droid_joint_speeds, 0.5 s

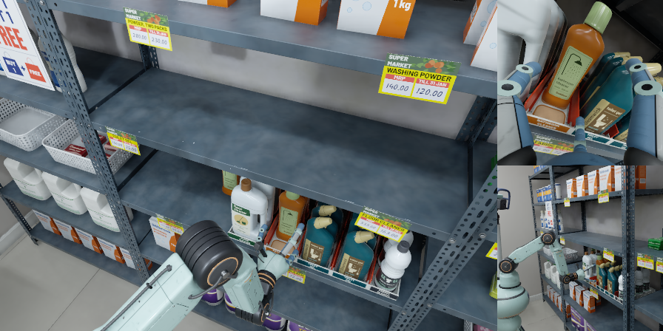R joints 29 50 116 -28 -83 98, 609 -211 138, 100 -1 1, -1 -100 -2, 139, tips 0 -71 146, 70 40 147, -70 40 147. Torso joints 313. Base. Camera -39 -377 1071, 66 30 -69, 41 -91 0

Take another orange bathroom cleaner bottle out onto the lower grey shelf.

[0.00, 0.00, 0.00, 0.00, 0.00, 0.00, 0.09, 0.000, 0.000, 0.000, -0.014, -0.008, -0.001, 0.014, -0.006, -0.001, 0.000, 0.000, 0.000, 0.000]
